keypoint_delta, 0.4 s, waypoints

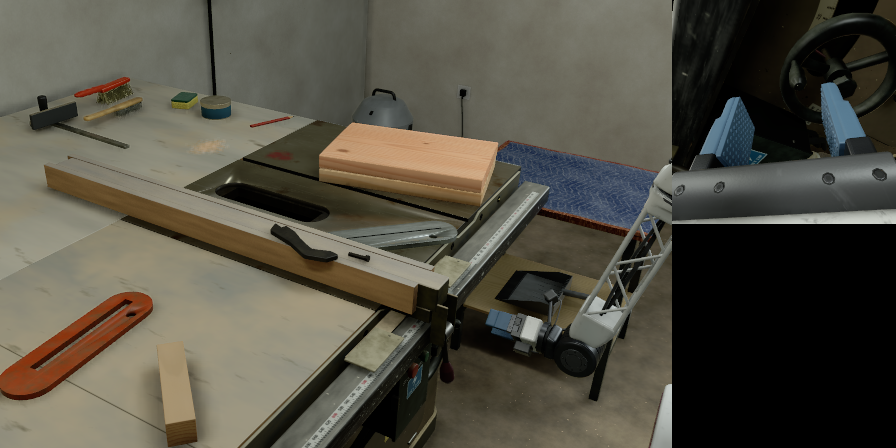R 382 941 1333, -85 4 53, 39 73 56, 60. Camera 1672, 1 46 89, 100 -2 0

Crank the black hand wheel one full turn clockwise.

R499518503499498492502485506
